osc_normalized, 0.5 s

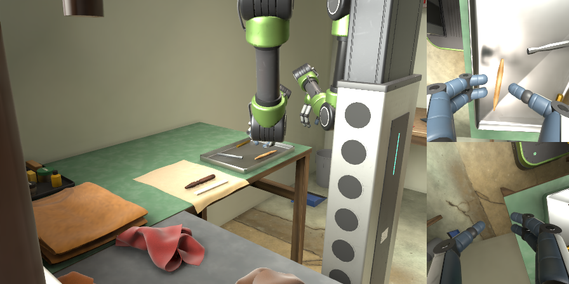R 343 -506 106, 0 -1 -100, 22 98 -1, 44, tips 0 -31 145, 12 30 147, -12 30 147. L 392 -197 58, 0 0 -100, 100 1 0, 31, tips 0 25 130, 12 -23 131, -12 -23 131. Base. Camera -468 974 534, 66 -69 -30, -72 -69 -1

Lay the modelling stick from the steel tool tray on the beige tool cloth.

[0.000, 0.000, 0.000, 0.000, 0.000, 0.000, 0.31, 0.000, 0.000, 0.000, 0.000, 0.000, 0.000, 0.000, 0.000, 0.000, 0.004, -0.082, -0.008, -0.010, 0.002, -0.017, 0.58, 0.000, -0.014, -0.002, 0.000, 0.012, -0.001, 0.000, 0.009, -0.001, 0.000, 0.000, 0.000]
